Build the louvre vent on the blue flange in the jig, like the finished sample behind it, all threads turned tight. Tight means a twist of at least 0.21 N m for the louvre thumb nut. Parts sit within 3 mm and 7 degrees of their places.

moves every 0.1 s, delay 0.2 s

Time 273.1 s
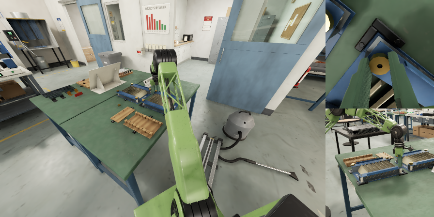C537 R482644520500600500597500522025e503537415

R500500499500540500500
R500500499500540500500
R500500499500540500500
R500500499500540500500
R500500499500540500500
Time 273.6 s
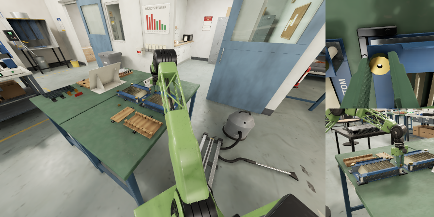C537 R482644520500600500590500457025e503537415

R500500499500540500500
R500500499500540500500
R499500499500540500500
R499500499500540500500
R500500500500540500500
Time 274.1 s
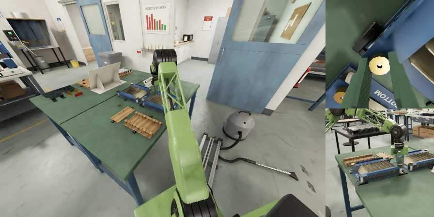C537 R482644520500600500536500407025e503537415

R500500500500540500500
R500500500500540500500
R499500500500540500500
R499500500500540500500
R500500500500540500500
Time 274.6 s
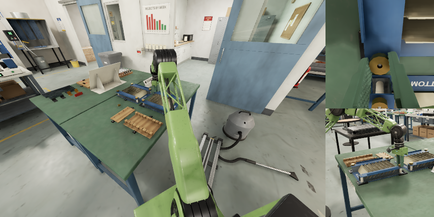C537 R482645520500600500456500410025e503537415

R500500500500540500500
R500500500500537500511
R500500500500522500500
R500500500500507500500
R500500500500501500500
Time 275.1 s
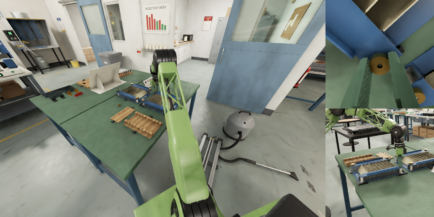C537 R482645520500600500410500456027e503537415

R500500500500496500500
R500500500500481500500
R500499500500467500500
R500499500500461500500
R500499500500460500500
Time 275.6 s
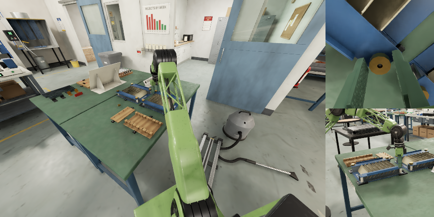C537 R482645520500600500413500451036e503537415

R500500500500460500500
R500500500500460500500
R500500500500459500500
R500500500500459500500
R500500500500460500500
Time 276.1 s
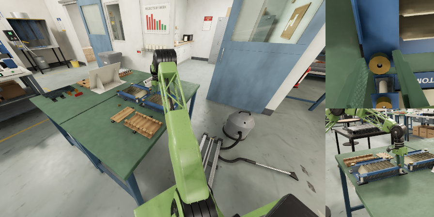C537 R482644520500600500476500403036e503537414

R500500500500460500500
R500500500500460500500
R500500500500460500500
R499500500500460500500
R499500500500460500500
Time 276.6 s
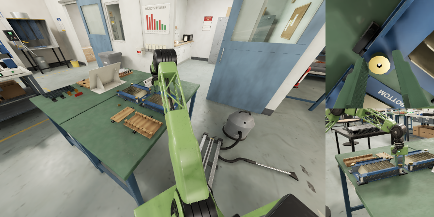C537 R482644520500600501543501410036e503537414

R500500500500460500500
R500500500500459500500
R500500500500459500500
R500500500500460500500
R500500500500460500500
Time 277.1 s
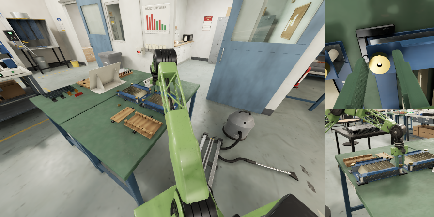C537 R482644520500600501593501464036e503537414

R500500500500460500500
R500500500500460500500
R500500500500460500500
R500500500500460500500
R500500500500459500500
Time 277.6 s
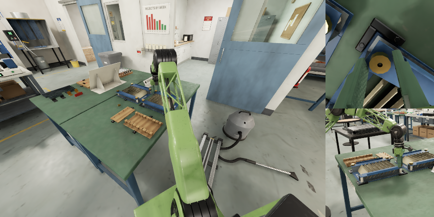C537 R482644520499600500590501544036e503537415

R500500500500459499500
R500500500500460499500
R500500500500460500500
R501500500500460500500
R500500500500460500500
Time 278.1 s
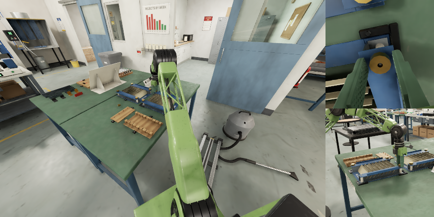C537 R482644520500600500542500591036e503537415

R499500500500460500500
R500501500500460500500
R500500500500460500500
R500500500500459500500
R500500500500459500500
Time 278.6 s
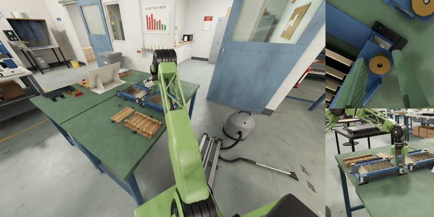C537 R482644520500600500468500595036e503537415

R500500500500460500500
R500500500500460500500
R500500500500460500464
R500500500500472500500
R500500500500488500500
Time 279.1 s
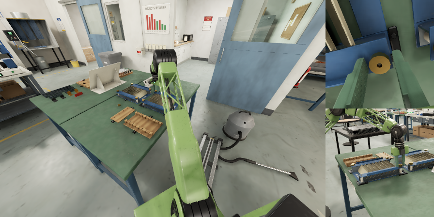C537 R482644520500600500408500540036e503537415

hold
hold
hold
R500500500500517500500
R500500500500534500500
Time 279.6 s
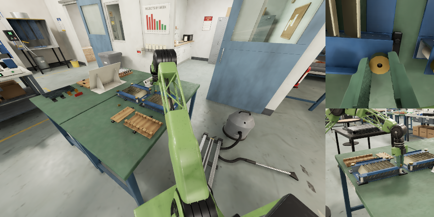C537 R482644520500600500403500523025e503537415

R500500500500540500500
R500500500500540500500
R500500500500540500500
R500500500500541500500
R500500500500541500500
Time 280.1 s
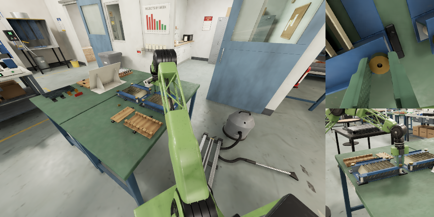C537 R482644520500600500434500575025e503537415

R500500500500540500500
R500500500500540500500
R500500500500540500500
R500500500500540500500
R500500500500541500500
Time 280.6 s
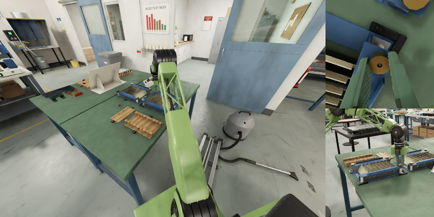C537 R482644520500600500504500600025e503537415

R500500500500541500500
R500500500500540500500
R500500500500540500500
R500500500500540500500
R500500500500540500500
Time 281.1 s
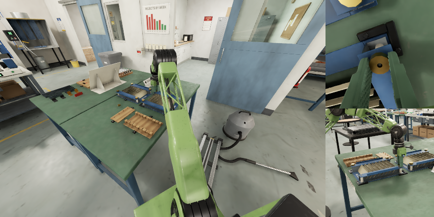C537 R482644520500600500566500575025e503537415

R500500500500541500500
R500500500500541500500
R500500500500540500500
R500500500500540500500
R500500500500540500500
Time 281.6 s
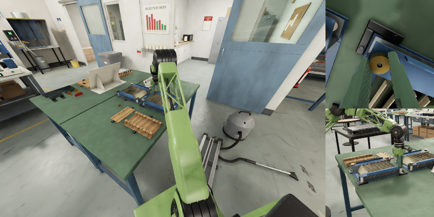C537 R482644520500600500600500502025e503537415

R500500500500540500500
R500500500500541500500
R500500500500541500500
R500500500500540500500
R500500500500540500500
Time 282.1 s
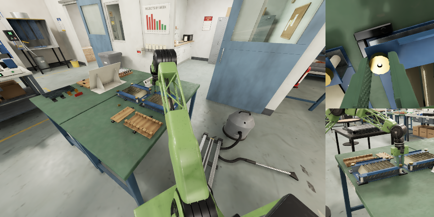C537 R482644520500600500579500438025e503537415

R500500500500540500500
R500500500500540500500
R500500500500541500500
R500500500500541500500
R500500500500540500500
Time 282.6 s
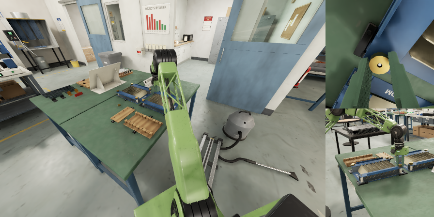C537 R482644520500600500508500400025e503537415

R500500500500540500500
R500500500500540500500
R500500500500540500500
R500500500500541500500
R500500500500541499511
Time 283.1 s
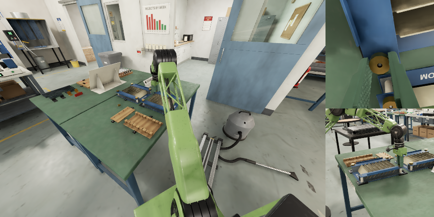C537 R482645520500600500437500422025e503537415

R500500500500530499500
R500500500500513500500
hold
hold
R500500500500489500500
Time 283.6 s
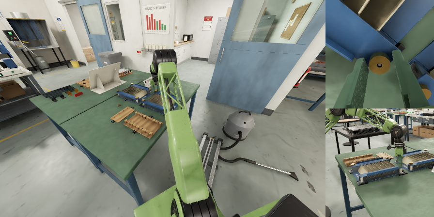C537 R482645520500600500408500462036e503538415

R500500500500473500500
R500500500500463500500
R500500500500460500500
R500500500500460500500
R500500500500460500500
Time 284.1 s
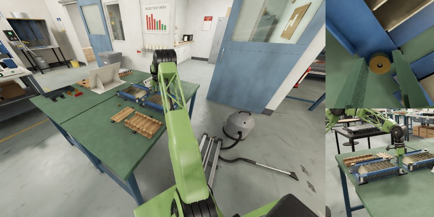C537 R482645520500600500431500428036e503537415

R500500500500460500500
R500500500500460500500
R500500500500459500500
R500500500500459500500
R500500500500460500500
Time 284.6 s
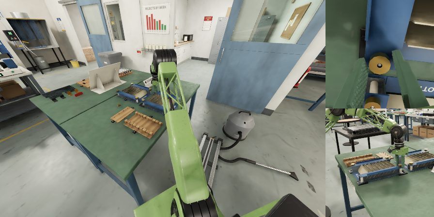C537 R482645520500600500499500400036e503537415

R500500500500460500500
R500500500500460500500
R500500500500460500500
R500500500500460500500
R500500500500460500500
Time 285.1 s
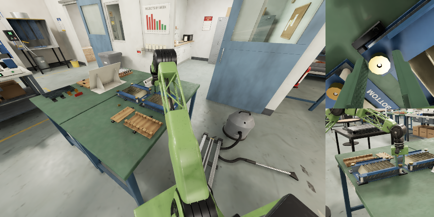C537 R482645520500600501562500422036e503537414

R500500500499460500500
R500500500499459500500
R500500500500459500500
R500500500500460500500
R499500500500460500500
